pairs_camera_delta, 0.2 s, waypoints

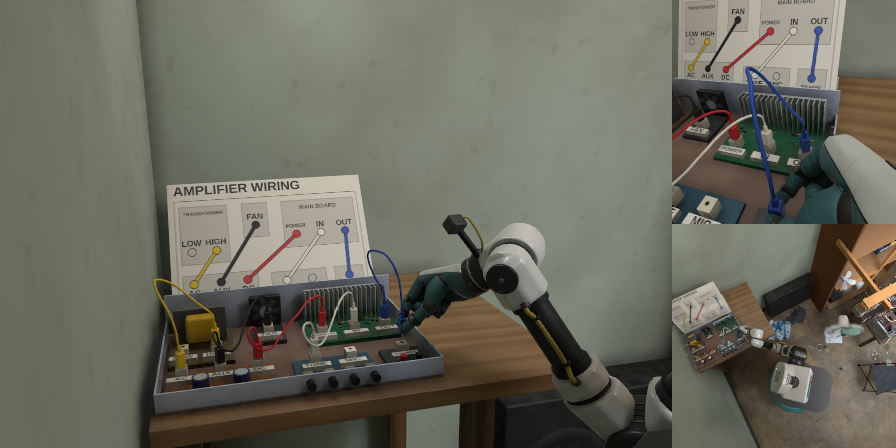R 116 164 936, -61 79 3, -23 -21 95, 1, tips 16 35 124, 16 58 125, 6 45 63, -10 43 56, -22 42 50. Base. Camera 440, -2 -97 -22

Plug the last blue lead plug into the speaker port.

position x=+0 y=+6 z=-1 rotation rx=+0.1 ry=-0.2 rz=+0.6 grip=-1 thumb thumb_x=+1 thumb_y=+12 thumb_z=-3 index index_x=+2 index_y=-11 index_z=-4 middle middle_x=+0 middle_y=+0 middle_z=+1 ring ring_x=+0 ring_y=-1 ring_z=+0 little little_x=+1 little_y=+0 little_z=+0 | base forward=+0 left=+0 turn_left=+0.0
